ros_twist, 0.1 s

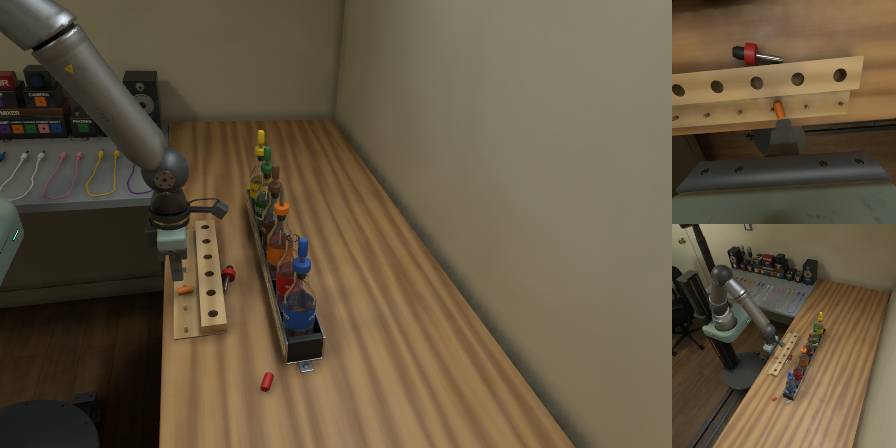R 463 -75 62, 0 1 -100, 0 -100 -1, 0. Base. Camera 516 -839 655, 27 80 -53, 96 -27 9

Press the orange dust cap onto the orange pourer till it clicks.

twist: {linear: {x: -0.003, y: 0.000, z: -0.069}, angular: {x: 0.00, y: 0.00, z: 0.00}}
gripper: {position: 0.000}
cmd_vel: {linear: {x: 0.000, y: 0.000}, angular: {z: 0.00}}
